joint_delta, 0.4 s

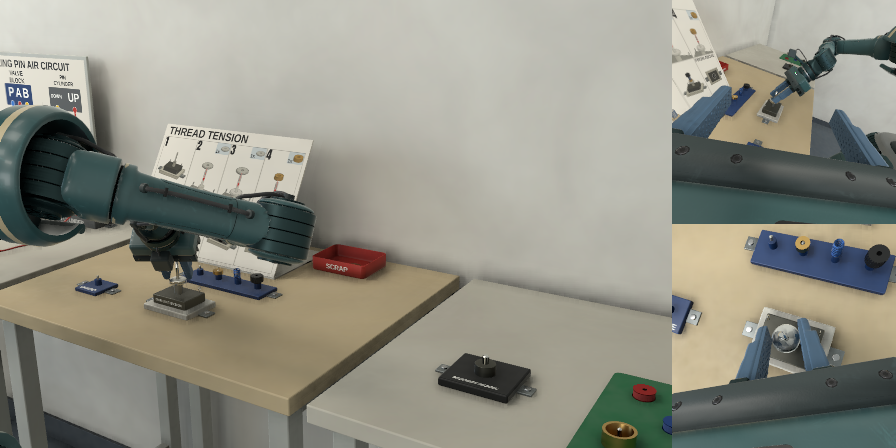R joints 57 58 -79 132 -149 69 64, 436 -165 72, 61 17 -77, 28 -96 1, 31. L joints 29 36 -8 94 -57 84 -59, 456 165 242, -3 -100 -7, -100 2 6, 110. Torso joints 418. Base. Camera -757 -913 574, 90 33 -29, 34 -94 -1

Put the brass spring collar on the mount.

R502499501502504504500511 B500500500
